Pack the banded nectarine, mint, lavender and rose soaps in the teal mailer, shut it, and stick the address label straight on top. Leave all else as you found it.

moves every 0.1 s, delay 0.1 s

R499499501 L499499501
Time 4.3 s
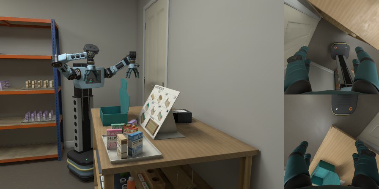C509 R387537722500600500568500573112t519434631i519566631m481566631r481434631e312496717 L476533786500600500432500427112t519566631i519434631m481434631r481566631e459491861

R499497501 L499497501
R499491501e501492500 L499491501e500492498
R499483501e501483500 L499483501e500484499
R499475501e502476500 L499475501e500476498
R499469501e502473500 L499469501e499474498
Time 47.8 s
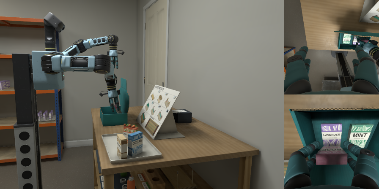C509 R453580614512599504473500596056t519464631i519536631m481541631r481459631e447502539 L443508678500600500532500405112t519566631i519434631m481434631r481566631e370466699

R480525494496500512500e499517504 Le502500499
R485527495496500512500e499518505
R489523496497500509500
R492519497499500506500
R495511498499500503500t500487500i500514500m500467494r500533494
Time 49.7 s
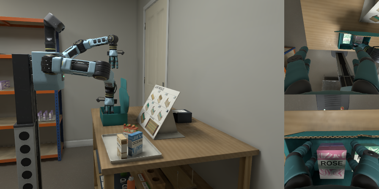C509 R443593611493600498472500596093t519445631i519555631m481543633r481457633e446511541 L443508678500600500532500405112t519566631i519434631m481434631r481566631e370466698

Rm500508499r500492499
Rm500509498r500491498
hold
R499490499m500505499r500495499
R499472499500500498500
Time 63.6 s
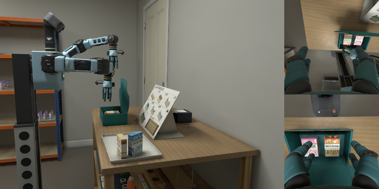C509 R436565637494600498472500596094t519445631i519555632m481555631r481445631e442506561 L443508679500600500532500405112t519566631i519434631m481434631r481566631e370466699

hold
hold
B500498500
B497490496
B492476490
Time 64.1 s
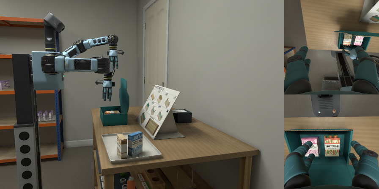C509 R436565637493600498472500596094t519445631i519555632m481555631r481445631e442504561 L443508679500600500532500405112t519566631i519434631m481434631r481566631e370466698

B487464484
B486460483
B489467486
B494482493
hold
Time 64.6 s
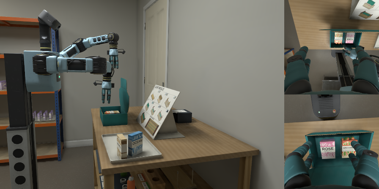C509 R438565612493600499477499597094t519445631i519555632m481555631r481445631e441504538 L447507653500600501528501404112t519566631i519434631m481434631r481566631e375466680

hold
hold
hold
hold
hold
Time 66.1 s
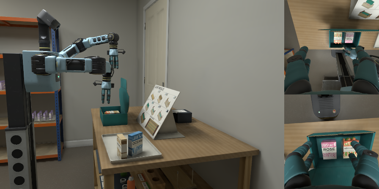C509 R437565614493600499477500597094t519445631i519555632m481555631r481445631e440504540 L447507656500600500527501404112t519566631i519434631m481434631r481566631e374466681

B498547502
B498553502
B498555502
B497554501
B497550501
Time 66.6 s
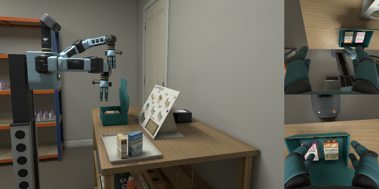C509 R429565640493600498477500597094t519445631i519555632m481555631r481445631e432504564 L438508682500600500528500404112t519566631i519434631m481434631r481566631e366466704

B498544501
B499534501
B499523501
B500511501
hold
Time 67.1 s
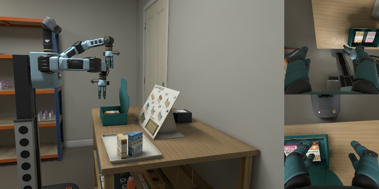C509 R422565661493600498476501597094t519445631i519555632m481555631r481445631e426504584 L430508702500600499528499404112t519566631i519434631m481434631r481566631e359466724

hold
hold
hold
hold
hold
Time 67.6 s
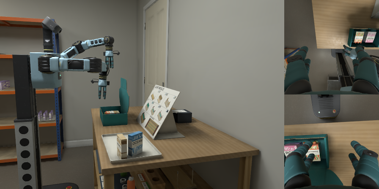C509 R422565660493600498476500597094t519445631i519555632m481555631r481445631e426504585 L431508701500600500528500404112t519566631i519434631m481434631r481566631e358466725

hold
hold
hold
L500499498500498500500
L503500499501492500500
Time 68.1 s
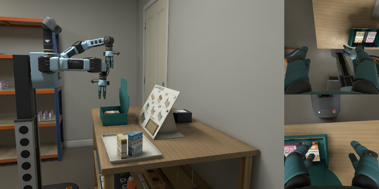C509 R422565660493600498476500597094t519445631i519555632m481555631r481445631e426504585 L431508702500600500529500404112t519566631i519434631m481434631r481566631e358466725

L508502498501483499500e511506497
L514504495502472498500e517510495
L519506493501461498500e522515494
L523508492501452498500e524517492
L525511491500446498500e528520490
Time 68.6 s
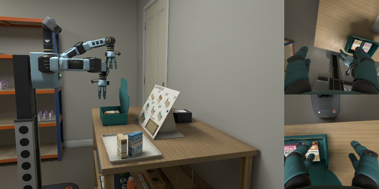C509 R422565661493600498476500597094t519445631i519555632m481555631r481445631e426504585 L435509701501600502556501417112t519566631i519434631m481434631r481566631e363469724

L525514491500443498500e528522489
L523516491499443498500e526524489
L520517491499445499500e524524489
L516517492498451500500e520522490
L512515494498460501500e516519491
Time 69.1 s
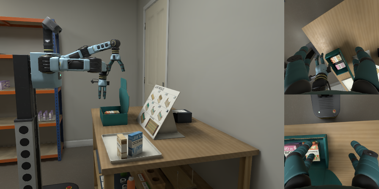C509 R422565660493600498476500597094t519445631i519555632m481555631r481445631e426504585 L446515698501600502599499486112t519566631i519434631m481434631r481566631e374478719

L507512495499471501500e511514493
L504507497500483500500
hold
hold
hold
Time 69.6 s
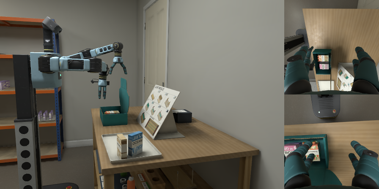C509 R422565660493600498476500597094t519445631i519555632m481555631r481445631e426504585 L450520697500600500596500528112t519566631i519434631m481434631r481566631e378483717

hold
hold
L498499498
L497498497
hold
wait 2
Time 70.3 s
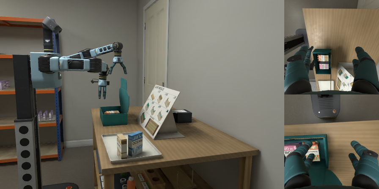C509 R422565660493600498476500597094t519445631i519555632m481555631r481445631e426504585 L450520696500600500596500528112t519566631i519434631m481434631r481566631e378483717

hold
R505487491499496496500t500501500i500498500m500497500r500502500 L500502496t500498501i500503501m500503501r500497501
R512474483497493493500t500507501i500489501m500488501r500511501 L501505493t500492503i500512504m500512504r500488504
R518463476496490490500t500505500i500496500m500495500r500504500 L501506490t500495500i500505500m500505500r500495500
R520460472495489490500i500497500m500496500r500504500 L501506489t500491499i500508499m500508499r500492499
R521459470495489490500t500503499i500498499m500499499r500502499 L501506490t500499500i500503501m500503501r500497501
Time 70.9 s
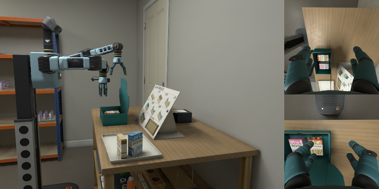C509 R426558656500600496470504595084t519449632i519549632m481548632r481451632e426500582 L450521695500600500596500528103t519561633i519441633m481441633r481559633e379484717

R521460468494489491500t500504499m500496499r500503499 L501507490t500490501i500517502m500517502r500483502
R522461466494489492500t500504500i500497500m500496500r500504500 L501507490t500497499i500502499m500502499r500498499
R522461465493488493500t500505500i500496500m500495500r500505500e499477477 L501507490t500493499i500505498m500505498r500495498
R523462464493488494500t500506500i500496500m500495500r500505500e497476476 L501507490t500496499
R523463464493488494500i500491500m500495500r500505500e497480476 L501507490t500495500i500506500m500506500r500494500
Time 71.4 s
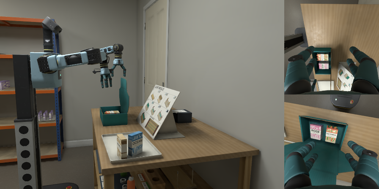C509 R436541642515598490455516588076t519455631i519547631m481544631r481455631e427490571 L451524691500600500596500528087t519552632i519449633m481449633r481551633e380485715

R523466463493487495500t500505500i500496500m500495500r500505500e496483475 L501507490t500498499i500501499m500501499r500499499
R523467463493487497500t500505500i500496500m500495500r500505500e493478474 L501507490t500492499i500508499m500508499r500492499
R523470463493486498500t500505500i500496500m500495500r500505500e492479474 L502507490t500497500i500505500m500505500r500495500
R523471464494486499500t500505500m500495500r500505500e492484474 L502507490t500488500i500517499m500517499r500483499
R522475464495485500500t500505500i500496500m500495500r500505500 L501507491t500495500i500504500m500504500r500496500
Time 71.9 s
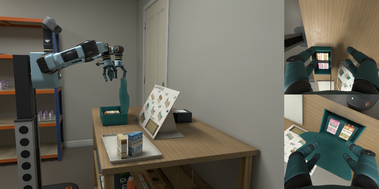C509 R447526626524596484440527575061t519463631i519540631m481537631r481462631e425480559 L453528687500600500596500528072t519544631i519456631m481456631r481544631e382486714

R523478465495484501500t500505500i500490500m500495500r500505500e493493475 L501507491499500500500t500491500i500508500m500508500r500492500
R523481466495483502500t500505500i500495500m500495500r500505500e493494477 L501507491i500505500m500505500r500495500
R522484467496483503500t500505500i500490500m500495500r500505500 L501507490t500495500r500495500
R521488469496482504500t500505500i500495500m500495500r500505500 L501507491t500495500i500505500m500505500r500495500
R521492470497481505500t500505500i500494500m500495500r500505500 L501507491t500495500i500505500m500505500r500495500
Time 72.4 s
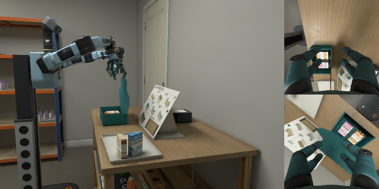C509 R458516611526595484423530556046t519470631i519532632m481531631r481468631e422477548 L454531683500600500596500528051t519534631i519467631m481467631r481533631e384487712

R521497472498480506500t500505500i500494499m500495500r500505500 L501507491t500495500i500506500m500506500r500495500
R521502474499479506500t500505500i500494499m500495500r500505500 L501507491t500490500i500511500m500511500r500489500
R521507476499478507500t500505500i500494500m500495500r500505500 L501507491t500495500i500506500m500506500r500494500
R521514478499476508500t500505500i500495500m500495500r500505500 L501507490t500494500i500506500m500506500r500494500
R522524480501472511500t500505500i500495500m500495500r500505500 L502508489t500494500i500506500m500506500r500494500
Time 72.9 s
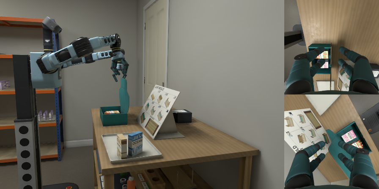C509 R468516599521597489407523529029t519477631i519523631m481524631r481475631e421480540 L455534678500600500596500528032t519524631i519476632m481476632r481524632e385489710

R524536483502469513500t500503500m500495500r500505500e504518497 L502509488
R522544488503469513500t500504499i500492498m500492498r500508498 L502509489t500495498i500509497m500509497r500491497
R518546494503473511500t500501500i500499500m500498500r500503500 L501508490t500498499i500503499m500503499r500497499
R512538498503480508500r500501500 L501506493i500499500m500499500r500499500
R507527501502486505500t500499501 L500504496t500501501i500497501m500497501r500502501
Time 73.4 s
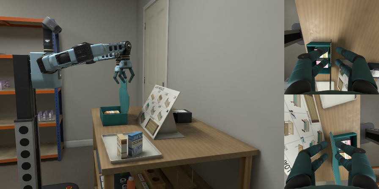C509 R478531593505600497401505487016t519483630i519516630m481516630r481483630e423488539 L457538673500600500596500528016t519517630i519485630m481485630r481516630e387490706

R503517502502491502500 L499502498i500498501m500498501
R500510501501495501500 L498501499
R499505501 L498500499
R499501500500499500500
R499500501
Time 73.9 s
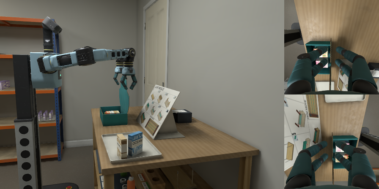C509 R480540593500600500404500473019t519482631i519518631m481517631r481483631e424492540 L457540672500600500596500528020t519518631i519482631m481482631r481518631e388491705

hold
hold
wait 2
R497499502 L498499502
hold
L497500502
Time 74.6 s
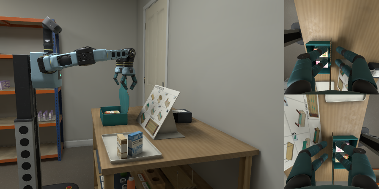C509 R480540593500600500404500472019t519482631i519518631m481517631r481483631e424493540 L457540672500600500596500528020t519518631i519482631m481482631r481518631e388491705

hold
L498500501
hold
Lt500499500i500501500m500501500
R498507501 L497508500500499500500
R496521501t500502500i500499500m500499500r500501500 L495520500t500499500i500502500m500502500r500499500
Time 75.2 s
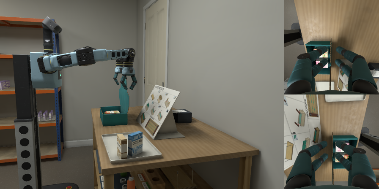C509 R480540593500600500404500472019t519482631i519518631m481517631r481483631e424492540 L457540672500600500596500528020t519518631i519482631m481482631r481518631e388491706

R496533501t500503499i500497499m500497499r500503499 L494533501t500498499i500504499m500504499r500496499
R497539500t500507497i500491497m500491497r500509497e501512499 L496539501500499499500t500494498i500510497m500510497r500490497
R496533500500506500500t500502499i500498499m500497499r500502499 L495534500500493499500t500498499i500503499m500503499r500497499
R492522499500516500500t500504499i500495498m500494498r500505498 L493522497500484500500t500496499i500507498m500507498r500494498
R488510499500525500500t500499501i500501501m500501501r500499501 L490510496500475500500t500501500i500500501m500500501r500500501
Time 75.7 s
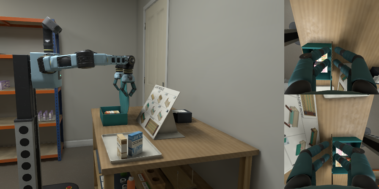C509 R479553593500600500404500474009t519487629i519513629m481512629r481488629e424497539 L456553672500600500595500531009t519514630i519489630m481489630r481512629e387497708

R487504499500530500500t500502499i500496499m500496499r500504499 L488504495500470500500t500501502i500496502m500496502r500503502
R486501500500531500500t500497501i500503502m500504502r500497502 L488501494500469500500i500495502
R487500502500531500500 L489500493500469500500t500501501m500495501
R488500503500532500500t500498502m500504502 L490500493500468500500i500498500m500498500
R488500504500532500500m500502501e498497497 L491500492500468500500r500501500
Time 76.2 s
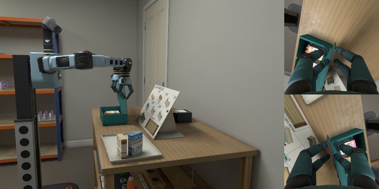C509 R474556593500600500401500516012t519484631i519513630m481514631r481487630e423498536 L452555670500600500574500567014t519516632i519486631m481485631r481514631e386497710

R487499505500532500500 L492500491500468500500
R487499507500532500500 L492499490500468500500t500496499
R488499508500532501500t500504498m500499499 L493499489500468500500
R489499509500532501500t500505498 L494499489499468500500t500495499
R490499510500532501500t500506498 L496499489499469500500t500494499
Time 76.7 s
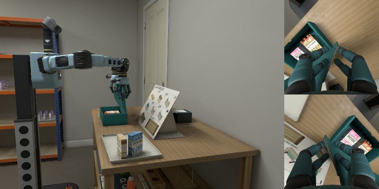C509 R470556595501600500420500560017t519481633i519515631m481516632r481486631e422497534 L449556666500600501534499594017t519518632i519485631m481484631r481515631e386496710

R490498511500532500500 L496499488500469500500
R489498512500531500500t500506498e503497507 L496499486500468500500t500494498
R488498513500531500500t500506498e503497507 L496499484500468500500
R487499517500529500500e504495510 L497499482500471500500
R486499521500525500500t500503498i500502500m500501500r500498500e505497512 L498499479500475500500t500497499i500499500r500501500
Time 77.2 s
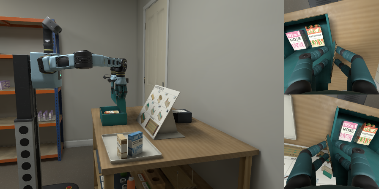C509 R466556599500600500457500590014t519484631i519515631m481515631r481485631e423497535 L448556660500600501486499599013t519515631i519485631m481484631r481515631e388496708

R489497514499513500500t500500499i500504500m500503500r500496500 L496498487499487500500t500501499i500496500m500497500r500504500
R493495500499497500500t500501499i500502500m500501500r500498500 L493496500499502500500t500500499i500499500m500499500r500501500
R497487488499486500500t500494500i500506500m500506500r500494500 L490488512499514500500t500508499i500494500m500494500r500505499
R499477483500482500500t500496500i500502500m500502500r500498500 L490477517500518500500t500505500i500498500m500498500r500502499
R500467484501483501500t500489500i500508500m500509500r500492500 L491465513500519500500t500510500i500493500m500493500r500507500
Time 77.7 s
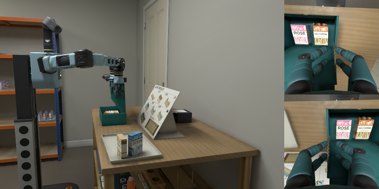C509 R463554602500600500470500595018t519484630i519518631m481517631r481481631e423496536 L446554657500600500473500596018t519516630i519483631m481482631r481519631e388495707

R500462487502486502500t500493500i500503500m500504500r500498500 L493456508500519500500t500505500i500497500m500497500r500502500
R500468489504490504500t500491500i500508500m500508500r500493500 L496455500500522500500i500497500m500497500r500502500
R501481490506494506500t500499500i500503500m500503500r500498500 L500459492500526500500t500501501i500501500m500501500r500499500
R502494490508497509500t500496501i500507500m500507500r500493500 L501464486500530500500t500499500i500503499m500504499r500497499
R502501490509498510500t500499501i500503500m500503500r500497500 L502467483500531500500t500495499i500510497m500511497r500490497
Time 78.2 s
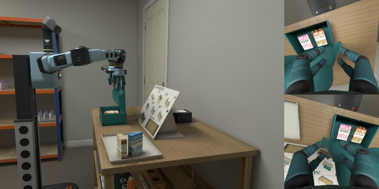C509 R463541596496600505452494588038t519472631i519526631m481526631r481474631e420493531 L444537659500600500505500600031t519525630i519478631m481478631r481523631e386488708

R502502490510499510500t500495500i500506500m500506500r500494500 L503468483501532500500t500496500i500501500m500501500r500498500
R502502491510499510500t500499500i500501500m500501500r500499500 L504470484502531500500t500500501i500501500m500501500
R502502491511499510500t500494500i500507500m500506500r500493500 L507476487504531498500t500496500i500506499m500506499r500494499
R502503490511498510500t500499500i500501500m500501500r500499500 L511483490506530496500t500500501i500499501m500499501r500501501
R502503489512498511500t500493500i500508500m500508500r500492500 L515491494509530495500t500496499i500504499m500504499r500495499
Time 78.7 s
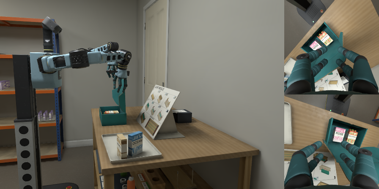C509 R464542592480596519453474584046t519468631i519531631m481531631r481469631e419496529 L447524652501600502550498586023t519522631i519483630m481483630r481519630e388483699

R502503489512498512500t500499500i500501500m500502500r500499500 L518495496511529494500t500500501i500497501m500496501r500502501
R503503489512498512500t500492500i500508500m500508500r500492500e502506504 L520498498512528493500t500498500
R503503489512498512500t500499500i500501500m500501500r500499500 L521499498513528492500m500497501
R502503490511499511500t500493500i500508500m500508500r500492500 L520500499512527492500
R501503491510499510500t500499500i500502500m500502500r500498500 L518500499511525492500
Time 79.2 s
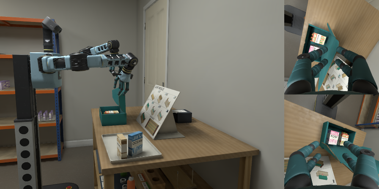C509 R466543587463586535457450575060t519461631i519538631m481538631r481462631e420500529 L456521650512598515582481555020t519519631i519483631m481482631r481518631e390481690

R500502493508499508500t500495500i500506500m500506500r500494500 L513499499509519494500
R500501496505499505500 L508499500506513496500
hold
R499499500501500501500 L500500501
R498499501 L499500501500501499500
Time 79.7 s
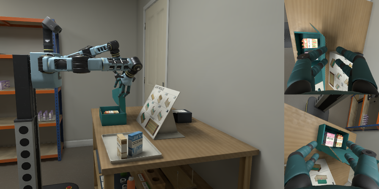C509 R467544584453577544462438569070t519457631i519543631m481543631r481457632e421503531 L462521649525594522591470528020t519519631i519482631m481482631r481518631e390480687

L498500501
hold
hold
L497500501t500499500m500501500r500499500
R497499501 L492507500500501499500t500497499i500503499m500504499r500496499
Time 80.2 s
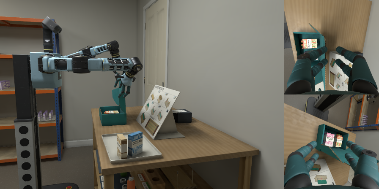C509 R467544584453576544463437568071t519456631i519544631m481544631r481456632e421503531 L462521649526594522591469527020t519519631i519482631m481482631r481518631e390480687

L487515499501502497500t500494498i500508497m500509497r500491497
R497499501 L487521499501502496500t500498499i500503499m500503499r500497499
R497499501 L491521500501501495500t500495499i500508498m500508498r500492498
L496516501t500501501i500499501m500499501r500501501
L498510501500500498500t500497500i500504499m500505499r500495499
